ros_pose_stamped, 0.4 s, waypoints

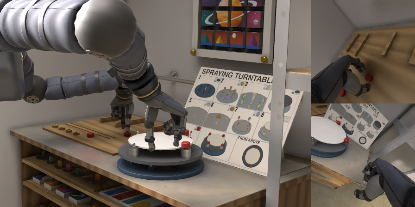R 429 -215 151, 0 0 -100, 97 25 0, 36, tips 15 12 124, 15 81 125, 6 43 75, -10 40 66, -22 39 59. L 531 411 42, 0 0 -100, -17 -98 0, 40, tips 15 -20 124, 24 -74 125, 6 -75 125, -10 -40 66, -21 -39 60. Base. Camera 5 -1280 461, 35 92 -18, 94 -35 1
right_pose: {position: {x: 0.4291, y: -0.2152, z: 0.1511}, orientation: {x: 0.611, y: 0.791, z: -0.002, w: 0.000}}
right_gripper: {position: 0.0357}
right_thumb: {thumb_x: 0.0151, thumb_y: 0.0118, thumb_z: 0.1242}
right_index: {index_x: 0.0153, index_y: 0.0814, index_z: 0.1253}
right_middle: {middle_x: 0.0062, middle_y: 0.0434, middle_z: 0.0747}
right_ring: {ring_x: -0.0098, ring_y: 0.0399, ring_z: 0.0664}
right_little: {little_x: -0.0216, little_y: 0.0392, little_z: 0.0593}
left_pose: {position: {x: 0.5306, y: 0.4107, z: 0.0422}, orientation: {x: -0.996, y: 0.087, z: 0.001, w: 0.001}}
left_gripper: {position: 0.0402}
left_thumb: {thumb_x: 0.0151, thumb_y: -0.0196, thumb_z: 0.1243}
left_index: {index_x: 0.0236, index_y: -0.0745, index_z: 0.1253}
left_middle: {middle_x: 0.0064, middle_y: -0.0750, middle_z: 0.1251}
left_ring: {ring_x: -0.0095, ring_y: -0.0400, ring_z: 0.0657}
left_little: {little_x: -0.0213, little_y: -0.0390, little_z: 0.0596}
base: {forward: 0.0000, left: 0.0000, turn_left: 0.000}

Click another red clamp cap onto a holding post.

right_pose: {position: {x: 0.4292, y: -0.2153, z: 0.1510}, orientation: {x: 0.611, y: 0.791, z: -0.002, w: 0.000}}
right_gripper: {position: 0.0358}
right_thumb: {thumb_x: 0.0152, thumb_y: 0.0122, thumb_z: 0.1242}
right_index: {index_x: 0.0153, index_y: 0.0816, index_z: 0.1253}
right_middle: {middle_x: 0.0062, middle_y: 0.0434, middle_z: 0.0748}
right_ring: {ring_x: -0.0098, ring_y: 0.0399, ring_z: 0.0667}
right_little: {little_x: -0.0215, little_y: 0.0392, little_z: 0.0592}
left_pose: {position: {x: 0.5329, y: 0.4099, z: 0.0226}, orientation: {x: -0.996, y: 0.087, z: 0.000, w: 0.001}}
left_gripper: {position: 0.0376}
left_thumb: {thumb_x: 0.0151, thumb_y: -0.0205, thumb_z: 0.1241}
left_index: {index_x: 0.0236, index_y: -0.0730, index_z: 0.1258}
left_middle: {middle_x: 0.0064, middle_y: -0.0736, middle_z: 0.1256}
left_ring: {ring_x: -0.0098, ring_y: -0.0399, ring_z: 0.0663}
left_little: {little_x: -0.0210, little_y: -0.0391, little_z: 0.0595}
base: {forward: 0.0001, left: 0.0000, turn_left: 0.000}
